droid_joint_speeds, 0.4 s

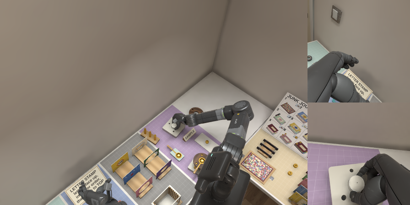R joints 3 80 -39 100 23 -38 105, 390 -507 837, 18 19 -96, 70 -72 -1, 20, tips 14 23 124, 15 70 125, 6 45 63, -10 43 56, -22 42 51. L joints 41 35 -17 134 35 -96 103, 469 159 1199, 46 -69 -55, -79 -60 9, 96, tips 15 12 123, 21 -106 124, 4 -106 125, -13 -107 122, -28 -104 102. Torso joints 378. Base. Camera 40 435 2336, 30 -55 -78, -87 -49 1

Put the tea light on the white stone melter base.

[0.00, 0.00, 0.00, 0.00, 0.00, 0.01, 0.00, 0.78, 0.002, -0.031, 0.005, -0.002, 0.030, 0.006, 0.000, 0.000, 0.000, 0.000, 0.000, 0.000, 0.000, 0.000, 0.000, 0.00, 0.00, 0.00, 0.00, 0.00, 0.00, 0.00, 0.00, 0.000, 0.000, 0.000, 0.000, 0.000, 0.000, 0.000, 0.000, 0.000, 0.000, 0.000, 0.000, 0.000, 0.000, 0.000, 0.000, 0.000, 0.000, 0.000]
